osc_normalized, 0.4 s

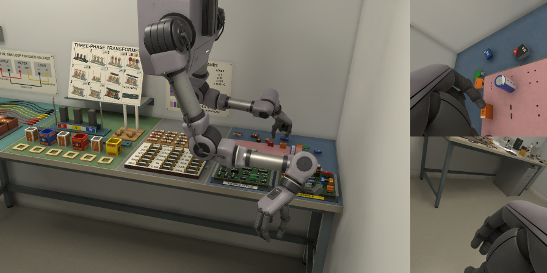R 418 -348 110, 9 -19 -98, -77 -63 5, 26, tips 15 26 124, 22 67 125, 5 67 125, -11 40 66, -27 38 59. L 341 421 79, -19 13 -97, -80 -59 8, 23, tips 15 -20 124, 23 -73 126, 5 -44 74, -11 -40 66, -27 -37 60. Base. Camera 472 -1288 844, -25 87 -42, 96 29 3

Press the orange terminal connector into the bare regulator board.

[0.000, 0.000, 0.000, 0.000, 0.000, 0.000, 0.46, 0.000, 0.000, 0.000, 0.000, 0.000, 0.000, 0.000, 0.000, 0.000, 0.000, 0.000, 0.000, 0.000, 0.000, 0.000, -0.100, 0.185, -0.072, 0.124, 0.094, 0.423, 0.51, 0.000, 0.000, 0.000, 0.000, 0.000, 0.000, 0.000, 0.000, 0.000, 0.000, 0.000, 0.000, 0.000, 0.000, 0.000, 0.000, 0.000, 0.000]
